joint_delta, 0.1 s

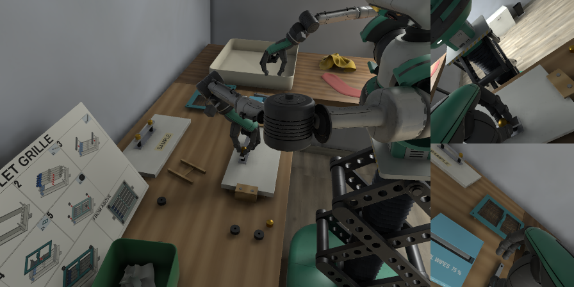R joints 72 104 -64 136 71 -56 41, 411 -341 155, 0 -1 -100, 100 0 0, 34, tips 14 23 124, 24 71 126, 7 72 126, -10 40 66, -21 39 60. L joints 96 25 -98 77 121 -102 -123, 444 91 76, -1 0 -100, 100 8 -1, 6, tips 17 -34 124, 24 -53 125, 5 -58 125, -10 -43 56, -22 -42 51. Torso joints 223. Camera 334 862 638, 21 -79 -57, -97 -25 0

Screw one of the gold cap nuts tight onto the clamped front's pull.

R501503500501502502498501t500500500i500500500m500500500r500500500l500500500 L539427442491447427287494t495484494i499502499m500511495r500500500l501501500
